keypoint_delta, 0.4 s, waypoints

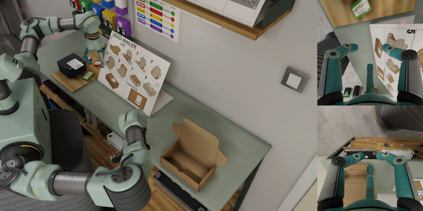R -81 939 599, 0 100 0, -30 0 95, 34, tips 0 -24 146, 22 13 147, -22 12 147. L -317 937 1218, 1 100 -1, 40 1 92, 65, tips 0 40 147, 35 -20 147, -35 -20 147. Base. Camera 1106, 0 72 69, 100 0 0

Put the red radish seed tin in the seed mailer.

R500500500501500496498500504t500500500i500500500m500500500 L436515666497500499501502507t500500500i500500500m500501500 B500500500
